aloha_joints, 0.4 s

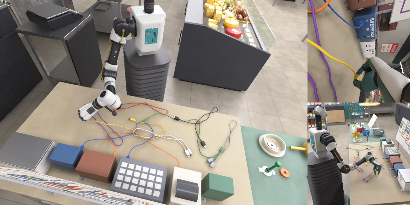R joints 12 24 92 -33 -98 23, 371 -521 57, -53 -47 -70, 67 -74 0, 4, tips 15 33 125, 17 59 127, 7 45 63, -10 43 56, -22 41 51. Torso joints 328. Base. Camera 1065 -359 910, -60 26 -75, 32 94 7
[0.213, 0.411, 1.611, -0.577, -1.715, 0.394, 0.04, 0.015, 0.033, 0.125, 0.017, 0.059, 0.127, 0.007, 0.045, 0.063, -0.010, 0.043, 0.056, -0.022, 0.041, 0.051, 0.328, 0.000, 0.000, 0.000]

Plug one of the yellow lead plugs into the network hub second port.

[0.072, 0.490, 1.765, -0.455, -1.529, 0.281, 0.00, 0.017, 0.050, 0.119, 0.019, 0.040, 0.120, 0.007, 0.045, 0.063, -0.010, 0.043, 0.056, -0.022, 0.041, 0.051, 0.328, 0.000, 0.000, 0.000]
